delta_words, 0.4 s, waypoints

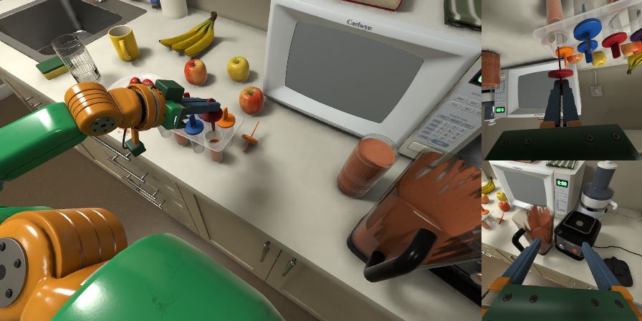R 347 205 -60, 21 54 82, 96 4 -28, 80. L -59 342 373, 58 53 62, -72 -1 69, 3. Camera 523, 0 82 57, 100 0 0

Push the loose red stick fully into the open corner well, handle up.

R right 0 L left 1 down 17 near 1 tipaway 0 close 3
